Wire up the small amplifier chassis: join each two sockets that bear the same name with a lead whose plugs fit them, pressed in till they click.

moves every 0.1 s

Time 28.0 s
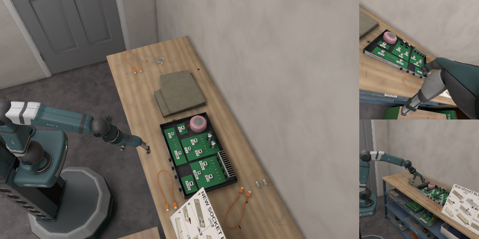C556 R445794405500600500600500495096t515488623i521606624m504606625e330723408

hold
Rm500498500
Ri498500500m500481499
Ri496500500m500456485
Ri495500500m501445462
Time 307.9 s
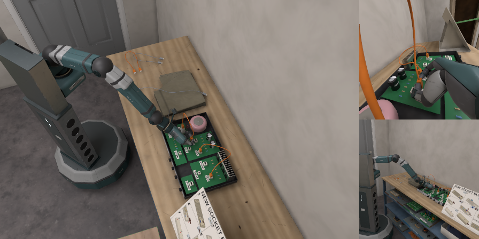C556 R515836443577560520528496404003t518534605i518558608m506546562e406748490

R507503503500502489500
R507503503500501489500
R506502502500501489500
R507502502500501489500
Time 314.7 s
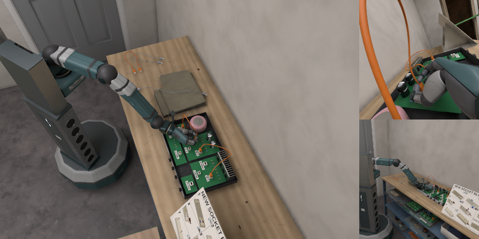C556 R521837445591537518524488404002t519530606i519551608m506543574e409762490

R499519501t500513495i502489493m500500498
R499522500t501523488i504482486m500500497
R498524501t502526484i505478482m500500497
R498524502t501524485i505478482m500500497
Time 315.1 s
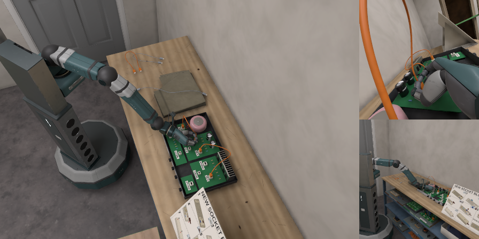C556 R521838444592536518524487404000t521537604i520549605m506543571e409766490

Rm500500497
Rm500500497
Rt501523485m500500497
Rm500500497
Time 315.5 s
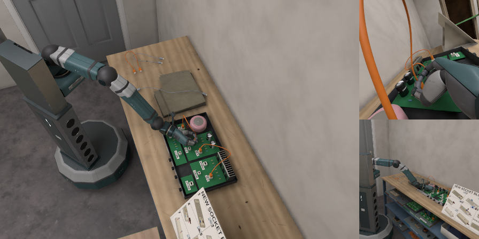C556 R521838444591536518524487404000t521538604i520549605m506543568e409765490

Ri505477482m500500497
R498521503i505478482
R499508503t500518490i503484489m500500501
R499495503t498507498i500498498m500500502
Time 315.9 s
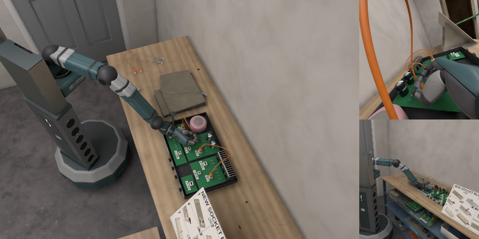C556 R521838445591538518524488404000t520538605i520549606m507543566e409764490

R499492502t497498502i498508502m500500507
R498492501t497497501i498510502
R489493498499501499500t498496501i499509501
R481497495i499505501m500500502
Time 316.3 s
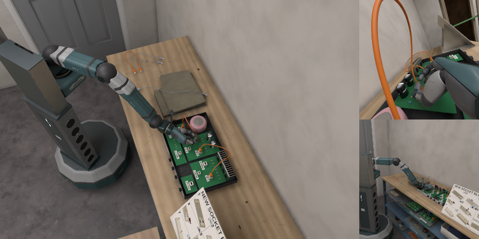C556 R517835444591538517523488404001t517535606i518559608m507543572e408759490

R486500496500501500500t500499500i500501500m500500502
R495500499t500501500i500499500
hold
R500501501500500500500
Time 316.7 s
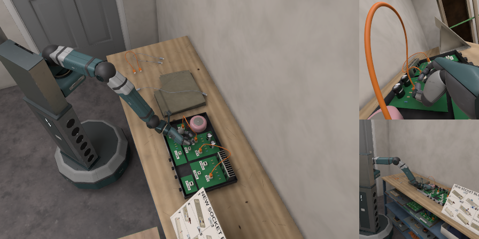C556 R515835444591538516523488403001t517535606i518559608m507543574e408756489

Ri500499500
Rt500504500i500495500
hold
Ri501495500
Ri501495500
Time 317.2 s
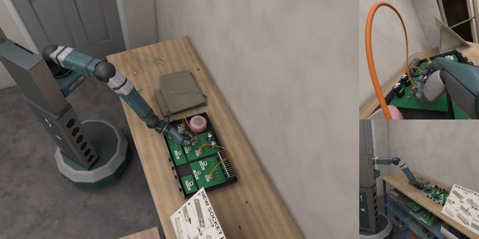C556 R515836444591538516523488403000t517539606i519555608m507543574e408756489

R499499500t500503500
R496496499t500503500
R491492498500501500500t500500499i500499499
R482484497500502500500t500502498i500496498m500500498
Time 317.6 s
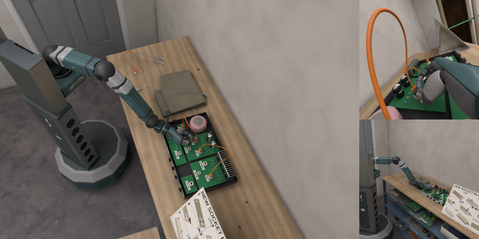C556 R514834444591538516522488403000t517540607i519552609m507543574e407753489

R474476496500502500500t501502498m500500497
R466468494500503500500m500500497
R462463494500504500500m500500497
R464458495500504500500
